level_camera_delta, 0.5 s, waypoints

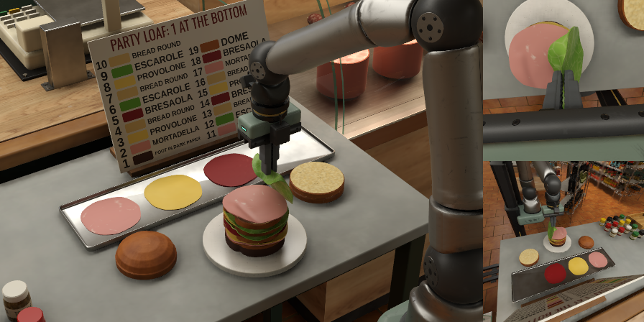R 45 894 1247, 0 100 0, 85 0 53, 3. Camera 1070, -1 58 82, 100 1 0

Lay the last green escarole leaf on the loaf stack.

R448545467500500500501
